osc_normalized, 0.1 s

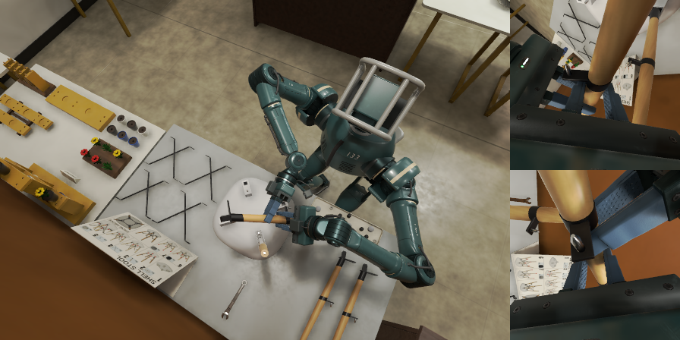R 516 67 1127, 89 41 -20, -3 47 88, 25. L 481 94 1115, 38 -68 -63, 62 69 -37, 27. Base. Camera 631 250 2003, -19 -36 -91, -81 58 -6

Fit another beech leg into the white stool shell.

[0.000, 0.000, 0.000, 0.000, 0.000, 0.000, 0.98, 0.000, 0.000, 0.000, 0.000, 0.000, 0.000, 0.08, 0.000, 0.000, 0.000]
